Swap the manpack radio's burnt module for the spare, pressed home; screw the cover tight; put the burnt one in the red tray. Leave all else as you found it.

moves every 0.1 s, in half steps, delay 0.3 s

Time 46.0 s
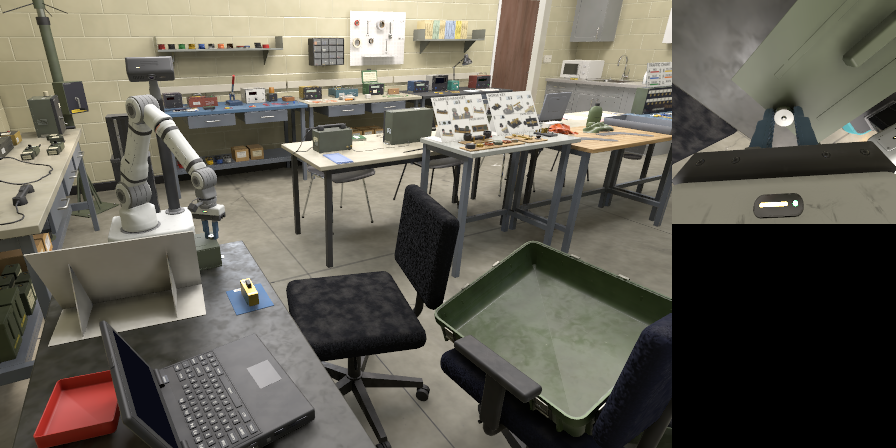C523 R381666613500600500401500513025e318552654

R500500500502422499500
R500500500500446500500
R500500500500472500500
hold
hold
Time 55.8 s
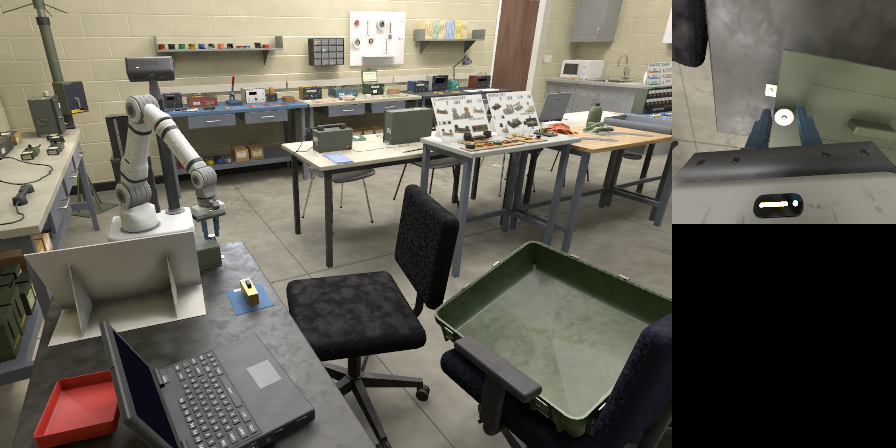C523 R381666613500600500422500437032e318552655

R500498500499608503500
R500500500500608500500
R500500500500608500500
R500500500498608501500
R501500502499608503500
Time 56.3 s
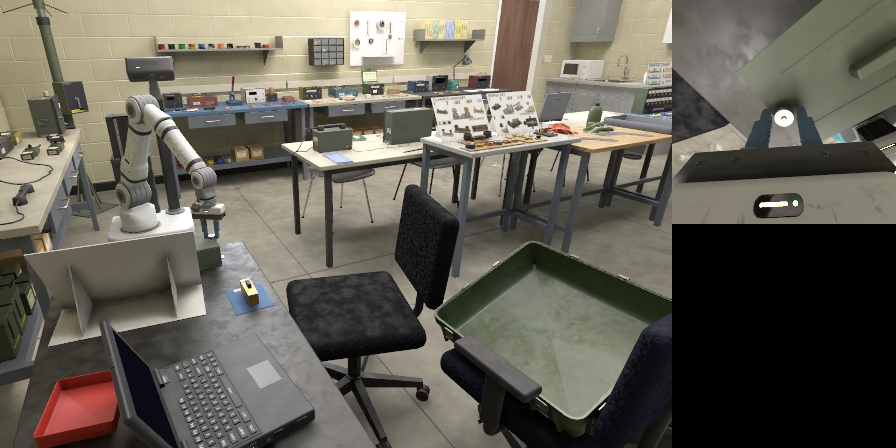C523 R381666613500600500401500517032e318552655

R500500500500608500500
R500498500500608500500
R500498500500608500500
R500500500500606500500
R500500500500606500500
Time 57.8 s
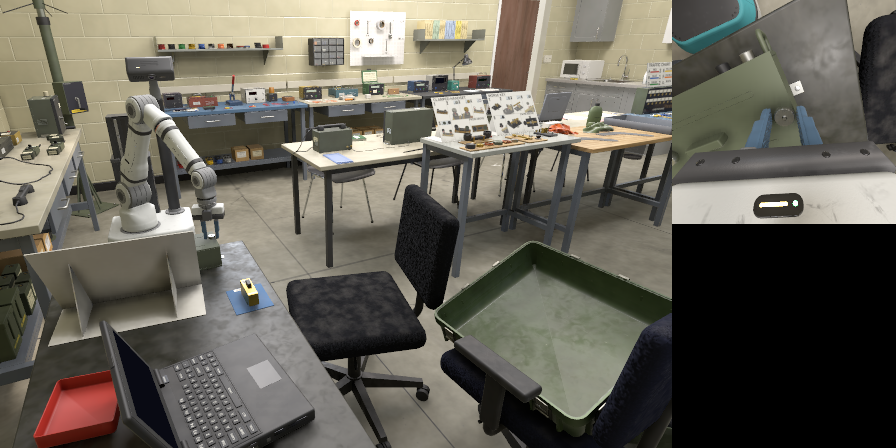C523 R381666613500600500600500505032e318552654

R500500500500608500500
R500498500500608500500
R500498500500608500500
R500500500498608501500
R500500500499592503500
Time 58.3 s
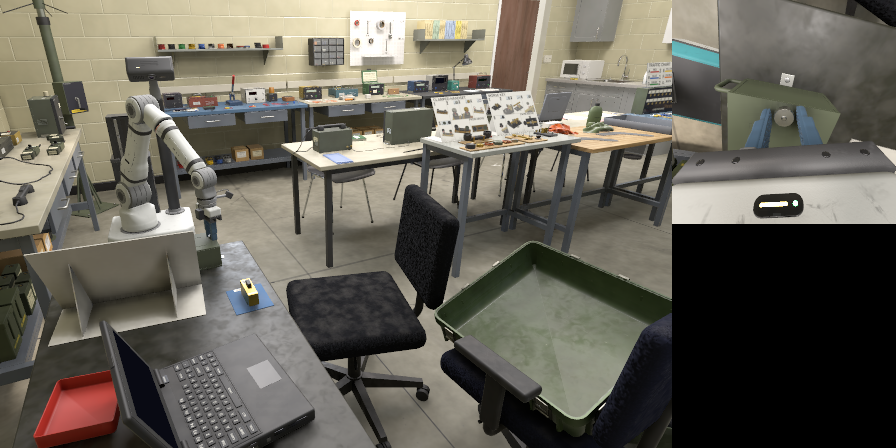C523 R381666613500600500560500420032e318552654

R500500500500566500500
R500500500500540500500
hold
hold
R500498500500500500500
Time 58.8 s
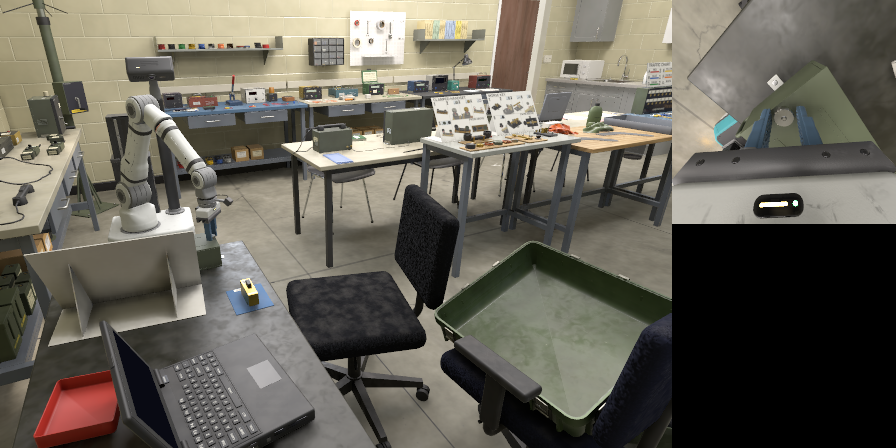C523 R381666613500600500480500402032e318552654

hold
hold
R500500500500500500468
hold
hold
hold
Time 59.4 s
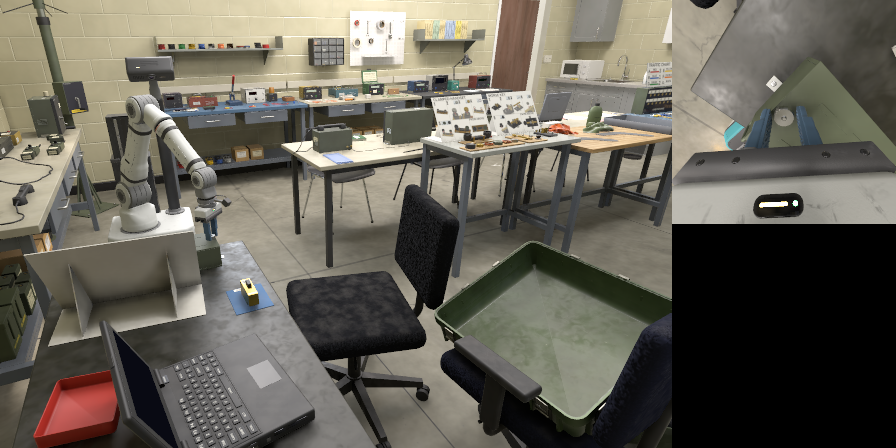C523 R381666613500600500472500404032e318552654

hold
hold
R500498500500490500500
R500494500500476500500
R500492500500450500500
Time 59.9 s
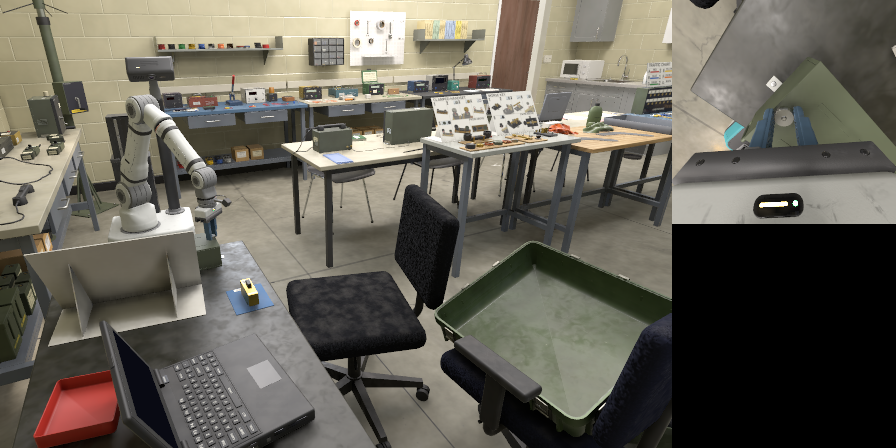C523 R381666613500600500472500404025e318552654

R500492500500420500500
R500492500502400499500
R500492500502392499500
R500492500502392499500
R500492500501392497500
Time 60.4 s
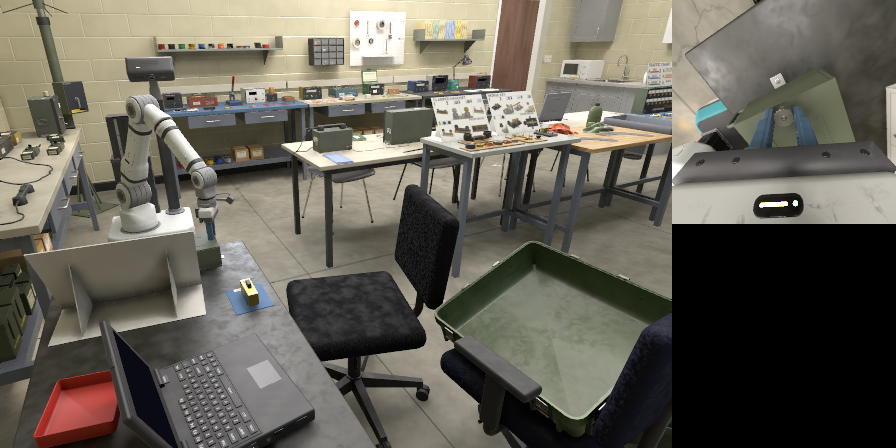C523 R381666613500600500516500401025e318552655

R500492500502392499500
R500492500502392499500
R500492500502392499500
R500492500502392499500
R500492500500392500500
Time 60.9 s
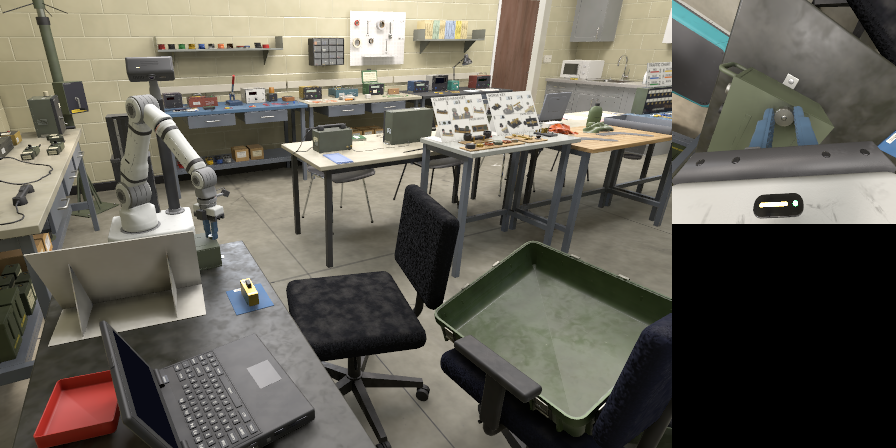C523 R381666613500600500591500458025e318552655

R500494500499394498500
R500494500501394497500
R500494500502392499500
R500494500500392500500
R500494500499392498500
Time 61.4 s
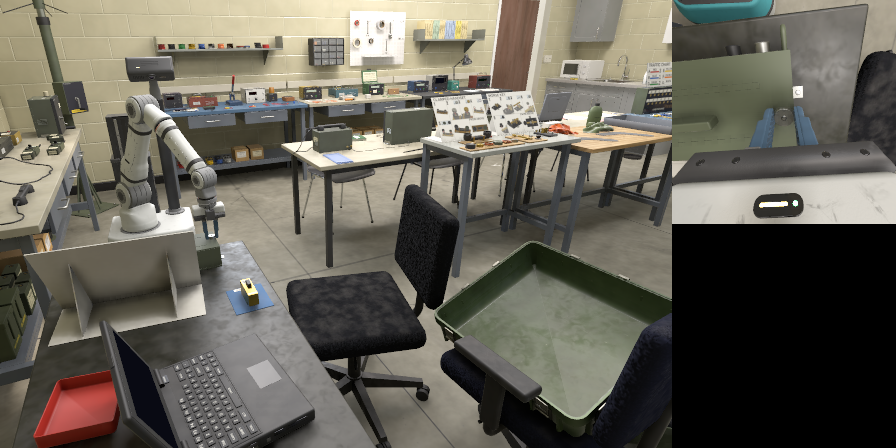C523 R381666613500600500586500551025e318552655

R500494500501392497500
R500494500502392499500
R500494500502392499500
R500494500502392499500
R500494500501392497500
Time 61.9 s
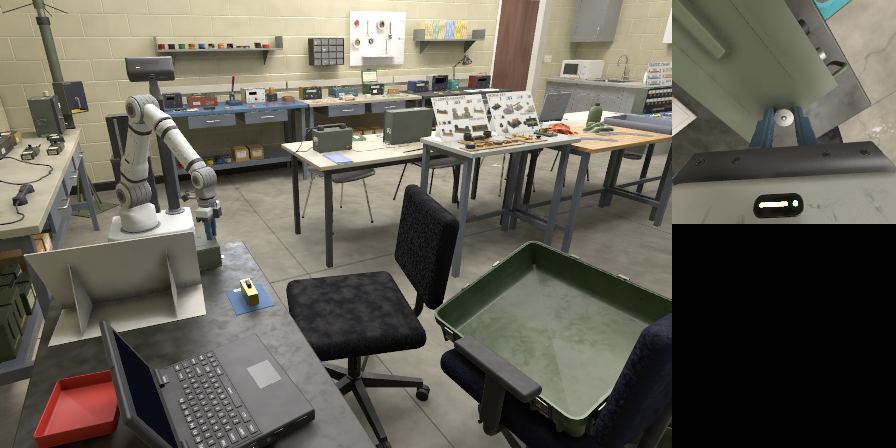C523 R381666613500600500505500600025e318552655

R500494500501392497500
R500494500500392500500
R500494500500392500500
R500494500500392500500
R500494500502392499500
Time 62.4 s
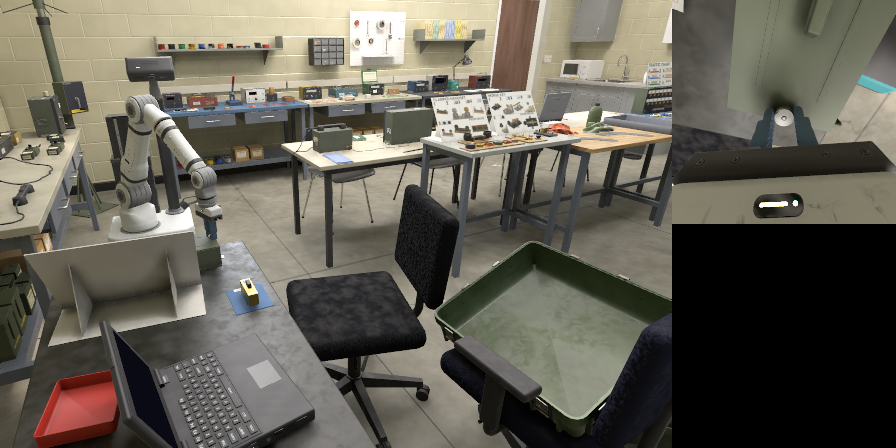C523 R381666613500600500420500560025e318552655

R500494500502392499500
R500494500502392499500
R500494500499408498500
R500494500499434498500
R500494500502460499500
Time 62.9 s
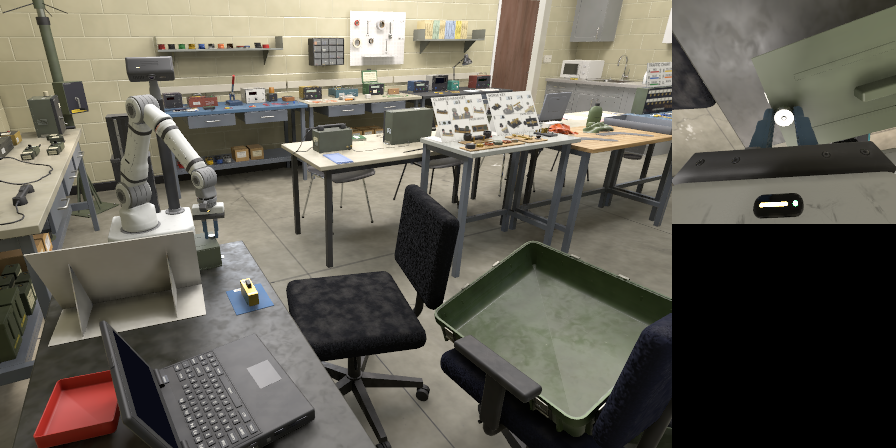C523 R381666613500600500405500468025e318552655

hold
R500494500500496500500
hold
hold
R500494500499500498515
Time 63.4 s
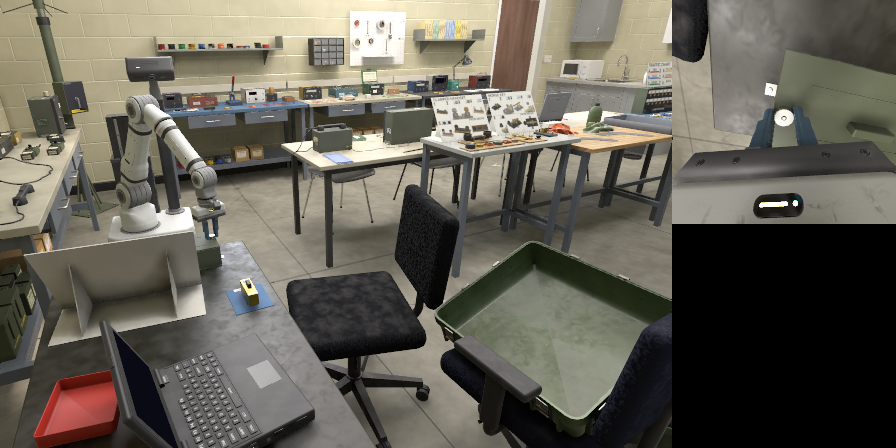C523 R381666613499600500428500431025e318552654

R500494500499500498507
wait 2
R498504501501510502500
R498506501500524500500
R500506500500550500500
R500502500500580500500
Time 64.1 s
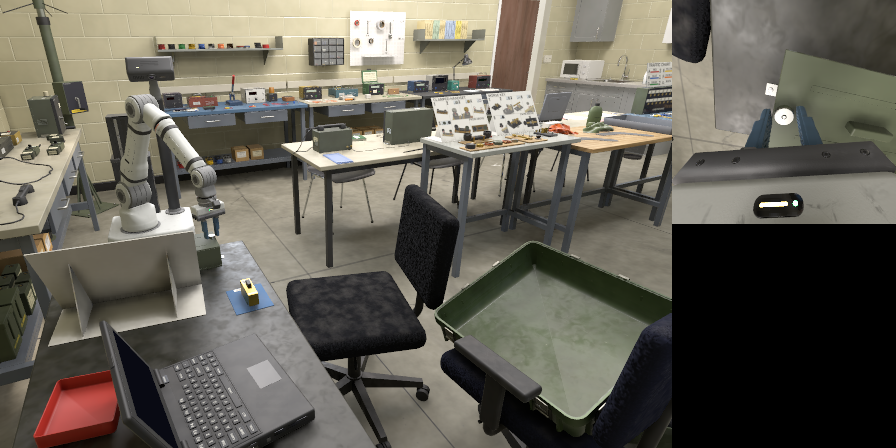C523 R381665613500600500428500431032e317552655

R500500500499600503500
R500500500498606501500
R501500502500608500500
R498498501500608500500
R500498500501608502500
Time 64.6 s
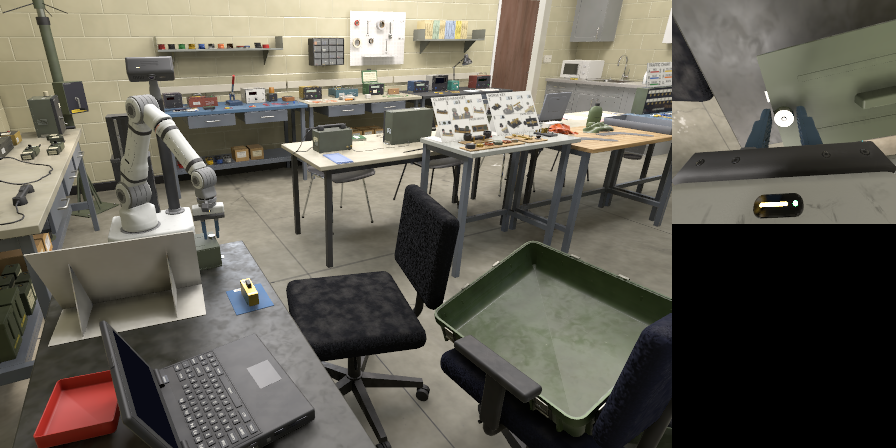C523 R381666613500600500402500478032e318552654

R500500500499608503500
R500500500498608501500
R500500500498608501500
R500498500500608500500
R500500500500608500500
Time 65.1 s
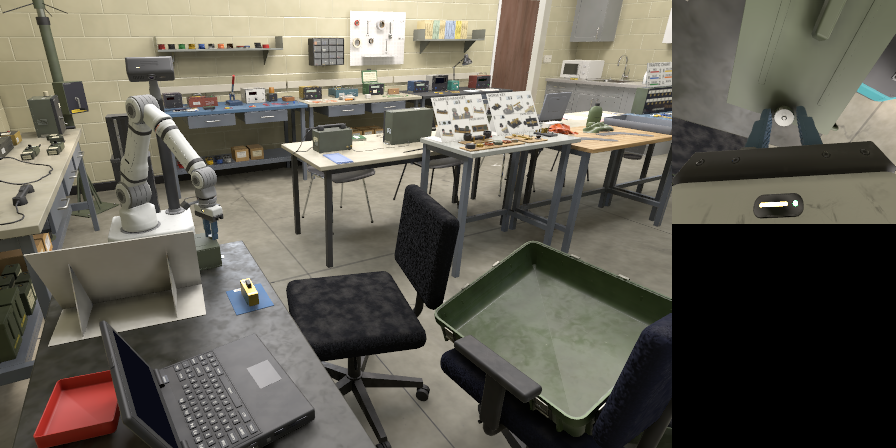C523 R381666613500600500427500569032e318552654

R500500500500608500500
R500500500500606500500
R500500500500606500500
R498498501499608503500
R500498500499608503500
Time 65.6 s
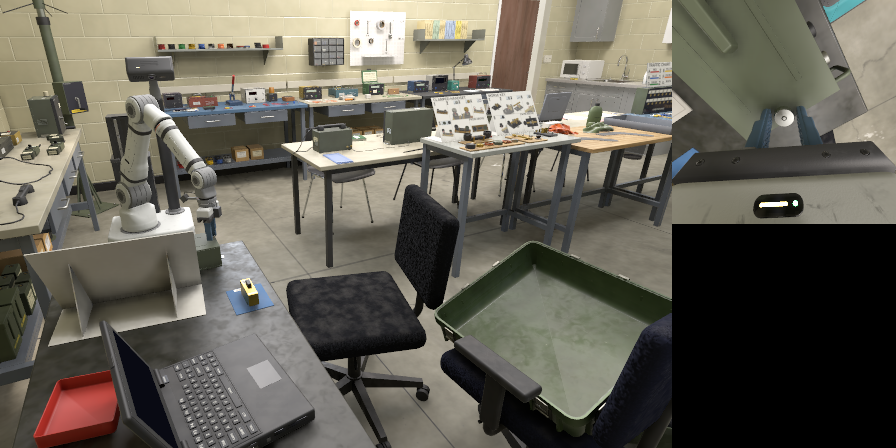C523 R381666613500600500516500599032e318552655

R500500500500608500500
R500500500500608500500
R500500500500608500500
R501500502498608501500
R500500500498608501500
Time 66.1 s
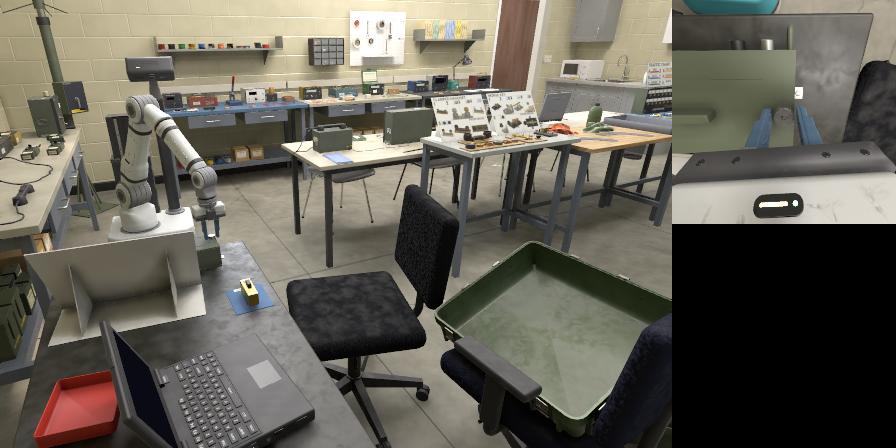C523 R381666613500600500591500542032e318552654

R500498500500606500500
R500500500500608500500
R500500500498608501500
R500500500498608501500
R500500500500608500500
